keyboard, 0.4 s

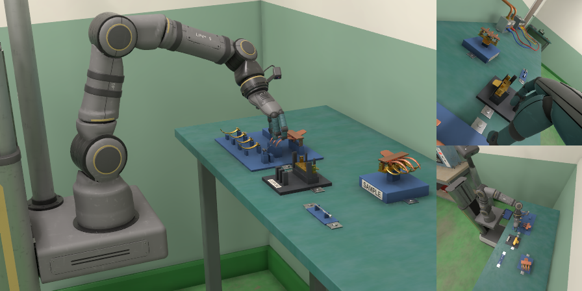R 111 527 1572, 19 98 -1, 30 -6 -95, 28, tips 14 9 104, 14 63 91, 5 36 62. Base. Camera 1399, -2 32 95, 100 5 0

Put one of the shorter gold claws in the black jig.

> a45 f8 w75 k2 e1 l1 x12 thumb 1 12 -5 index 2 -7 0
